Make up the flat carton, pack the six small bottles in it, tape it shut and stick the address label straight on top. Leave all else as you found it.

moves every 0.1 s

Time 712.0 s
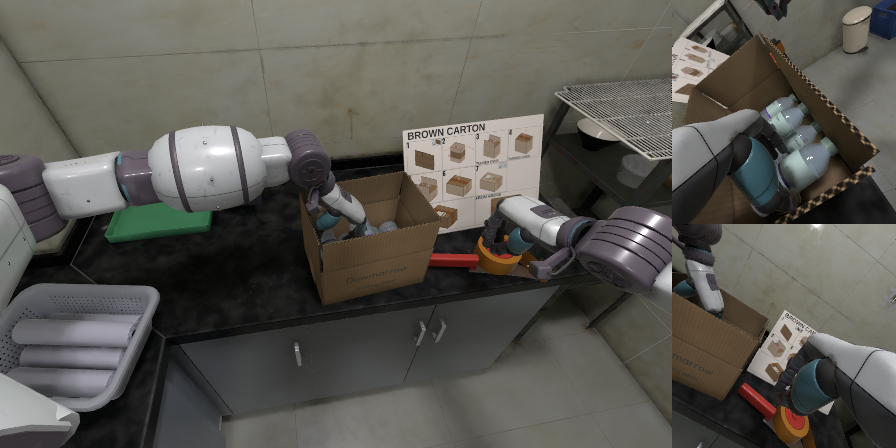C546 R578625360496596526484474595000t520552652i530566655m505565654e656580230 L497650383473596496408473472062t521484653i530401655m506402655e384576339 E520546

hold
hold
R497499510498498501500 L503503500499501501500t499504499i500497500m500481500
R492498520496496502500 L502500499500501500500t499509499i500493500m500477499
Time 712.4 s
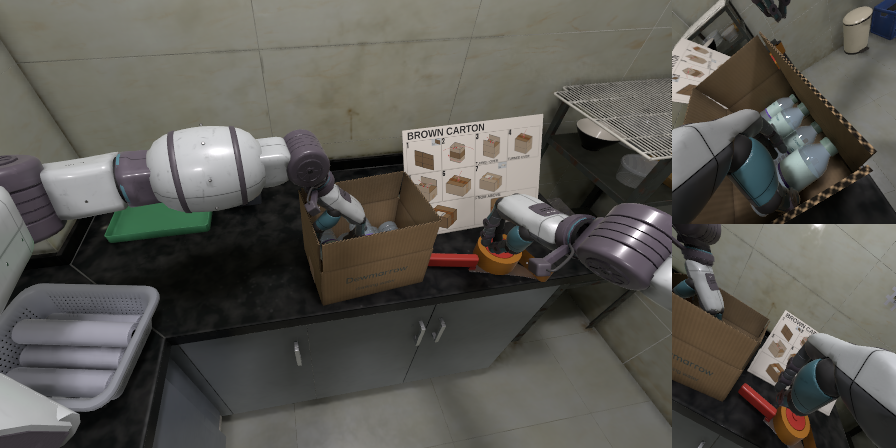C546 R577624362495597525483475595000t520552652i530566655m505565654e656580231 L497650383474596496408474472063t520483653i530400655m506400654e383576339 E520546

R484496535493492505500 L499491499501500499500t500514499i500490500m500472498
R478495545490490506500 L497480499501500498500t500521499i500489500m500469497
R474492552489488507500 L498467498500501500500t501526498i500489499m500470496
R472492552489488507500 L501455498498501501500t501529497i500489500m500481497
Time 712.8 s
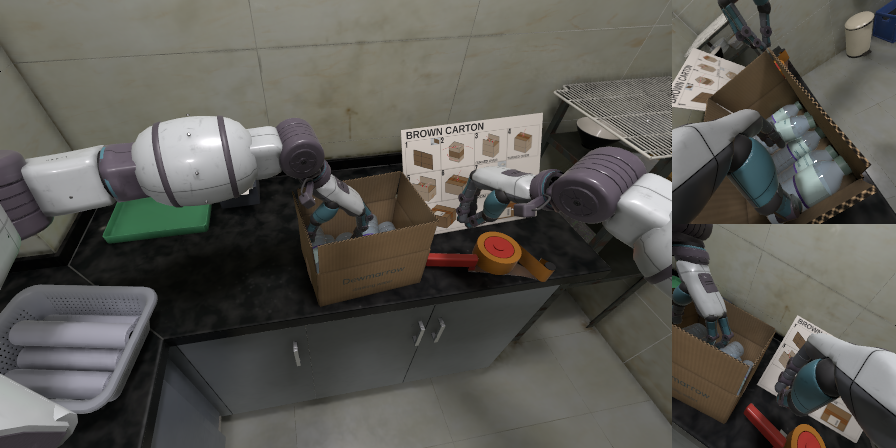C546 R567622378484598510471486595000t520552652i530566655m505565654e649578249 L497640382476597498407476472100t521496653i530386655m506366651e379574336 E520546

R472498550489488507500 L505446498498501500500t501529495i500489500m500499501
R474505546490490507500 L509443499499501497500t501527493i500489500m500508503e502480507
R480510536493492505500 L510443501501501492500t501522493i500494500m500508504e495481502
R487511524496495503500 L507445502502501488500i500494499m500503502e487483496
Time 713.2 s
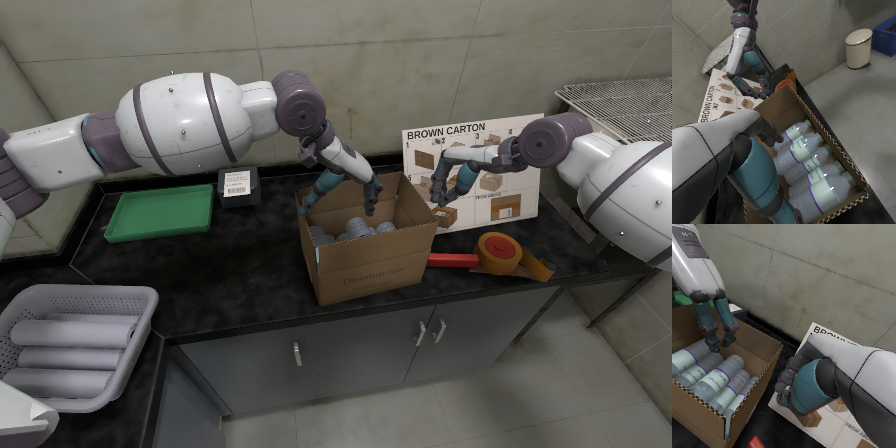C546 R558624394476597494459495591000t520552652i530566655m505565654e637578272 L501619382482598499405483472119t522525647i530373654m506369654e380567339 E520546

R494507511 L493453501503501485500t500501500
R498503502500499501500 L480463501504501483500t499490504
R500499499 L468482501505500481500t499487505
R500500499500500500500 L465497502505500481500
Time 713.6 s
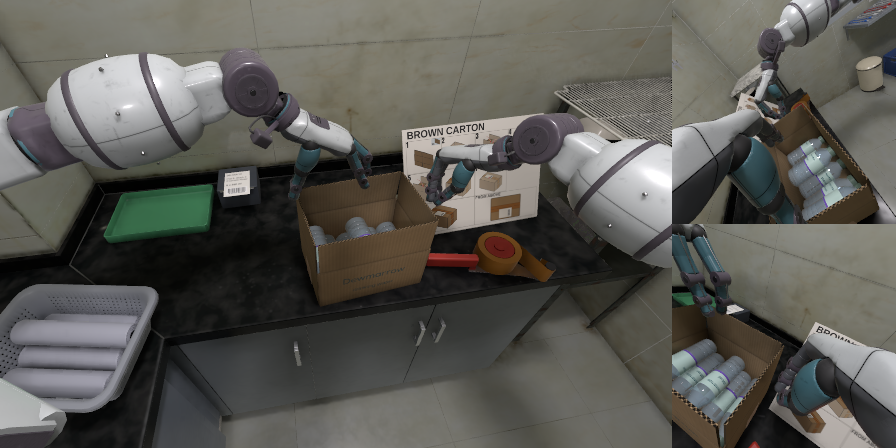C546 R557625396475597493457495590000t520552652i530566655m505565654e634579275 L494607383506600505404507473119t521517651i530372654m506369654e366562330 E520546

L470509503504500485500t500495502
L479512504502500490500
L491510502501500494500
L497505501500500498500
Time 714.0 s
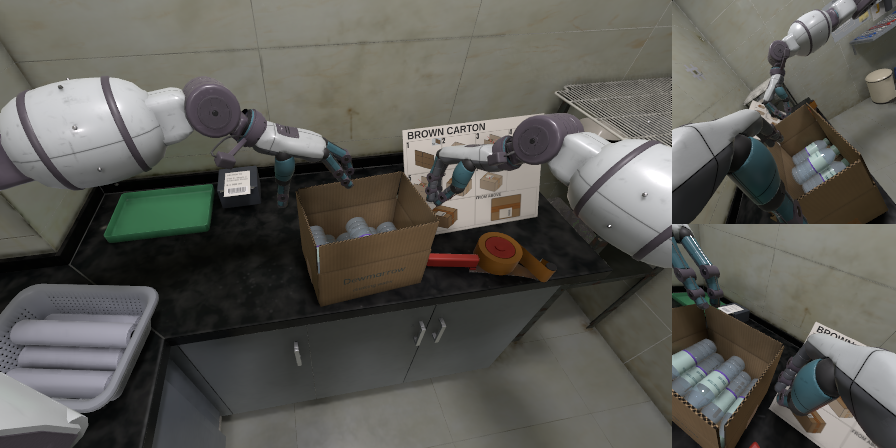C546 R557626396475597493457495590000t520552652i530566655m505565654e634579275 L487610384519598508406520474119t521514652i530372654m506369654e355561318 E520546

hold
hold
R499500500
hold
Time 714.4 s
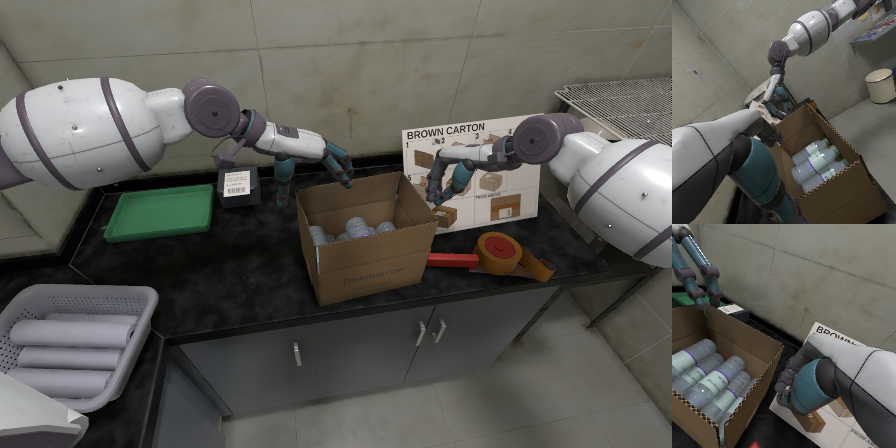C546 R557625396475597493457495590000t520552652i530566655m505565654e634579275 L487610384518598508406520474119t521514652i530372654m506369654e355561318 E520546

hold
Lt500504499i500493497m500498499
Lt500514494i500480490m500490494
Lt500522487i500473482m500482488
Lt500524483i500473480m500479485
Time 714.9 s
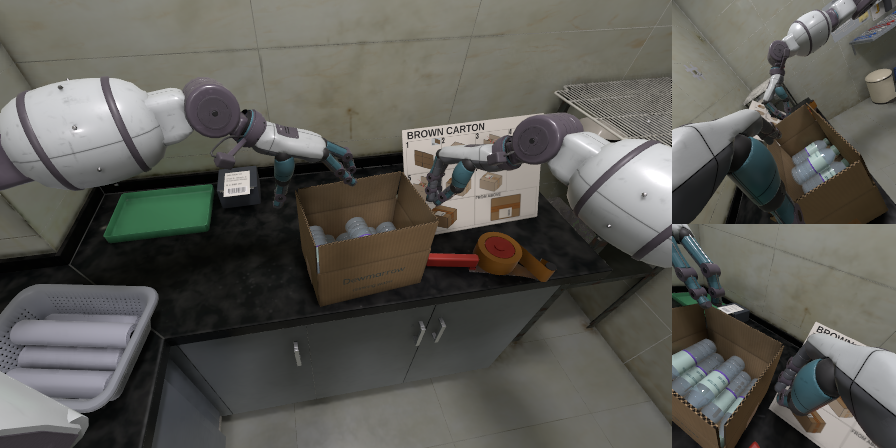C546 R557625396475597493457495590000t520552652i530566655m505565654e634579275 L487610384518598508406520474119t521527646i530356647m506360649e355562318 E520546

Lt503517486m500481484
Lt501510490i500492490m500487488
Lt498504495
hold
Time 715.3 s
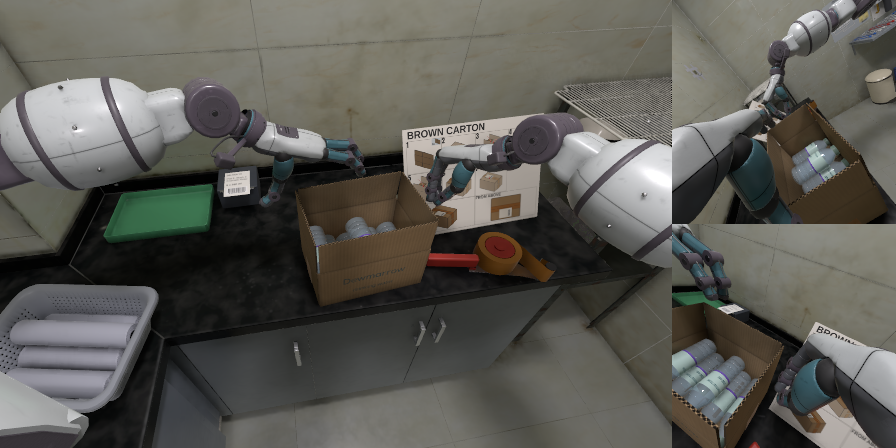C546 R557625396475597493457495590000t520552652i530566655m505565654e634579275 L487610384518598508406520474119t522544631i530341631m506341632e355562318 E520546

R498500499 Lt499500498
R490500497 Lt501500499
R480500495
R472501493e496499505
